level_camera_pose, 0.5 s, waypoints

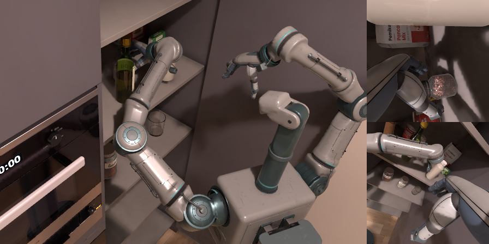R 254 686 938, 0 100 0, -67 0 74, 93, tips 15 -10 122, 21 103 119, 4 105 123, -13 105 119, -28 101 98. L -113 823 1184, -74 67 -9, 18 6 -98, 84, tips 15 2 122, 21 -97 121, 4 -97 123, -13 -98 119, -28 -96 101. Camera 885, 8 67 73, 99 -12 0
R564671485500600500433500574093t500500500i500500500m500500500r500500500l500500500 L472706546426567491518506402084t500500500i500500500m500500500r500500500l500500500

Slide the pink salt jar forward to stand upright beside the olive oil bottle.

L469712546421560490515502401084
